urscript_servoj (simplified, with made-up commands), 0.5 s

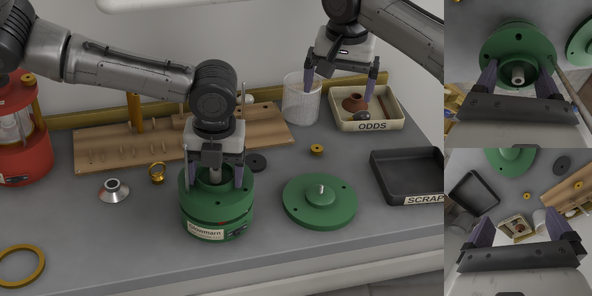R joints -21 23 -16 124 15 -96 54, 241 -240 190, 0 0 -100, 48 88 0, 94. L joints 32 15 -110 100 26 -76 -94, 162 0 98, 0 -1 -100, -32 -95 1, 69. Torso joints 644. Base. Camera -558 140 786, 74 -16 -65, -21 -98 0
right: servoj([-0.3711, 0.3997, -0.2759, 2.1608, 0.2542, -1.6762, 0.9420])
right: rq_move(0)
left: servoj([0.5652, 0.2628, -1.9238, 1.7492, 0.4552, -1.3211, -1.6346])
left: rq_move(69)
set_torso([0.644])
set_base([0.000, 0.000, 0.0000])

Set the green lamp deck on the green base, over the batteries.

left: servoj([0.5568, 0.2577, -1.9276, 1.7188, 0.4485, -1.2973, -1.6402])
left: rq_move(28)
set_base([0.000, 0.000, -0.0003])
